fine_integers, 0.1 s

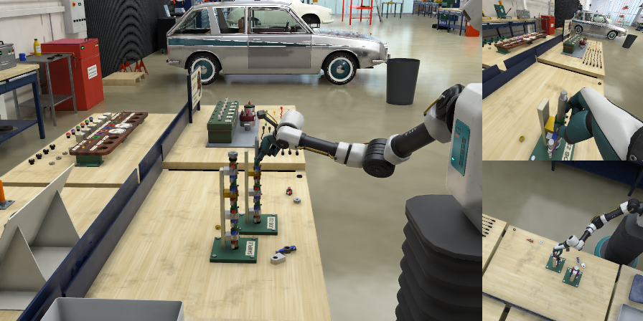R 540 -642 1007, 50 2 -87, 5 -100 0, 7, tips 15 32 124, 16 63 126, 7 44 68, -10 41 61, -21 40 55. Base. Camera 475 1059 1587, 7 -94 -32, -100 -7 -1
53965,-64178,100730,-30225,-766,-8089,663,1533,3158,12449,1553,6286,12554,675,4355,6807,-962,4072,6069,-2122,4016,5473,0,0,0

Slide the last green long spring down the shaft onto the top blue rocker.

53941,-64274,100111,-30234,-766,-8122,0,1606,3714,12324,1621,5751,12424,667,4351,6792,-971,4091,6061,-2094,3965,5487,3,-5,0
